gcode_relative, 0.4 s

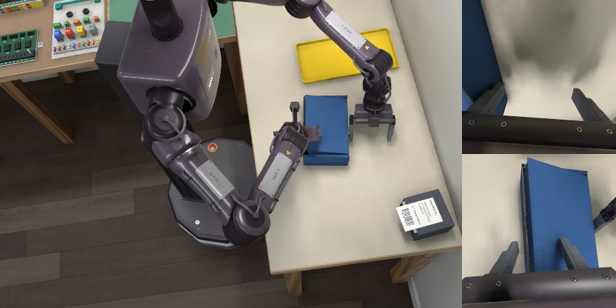R 399 -13 101, 20 45 -87, 95 11 28, 66. L 598 29 41, 4 -42 -91, 99 11 0, 110. Base. Camera 466 -682 1561, -19 36 -91, 98 17 -14

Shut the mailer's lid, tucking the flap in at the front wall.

T1 G91 G1 X-1.4 Y0.2 Z-17.1 A-0.3 B5.2 C-0.1 S66.3
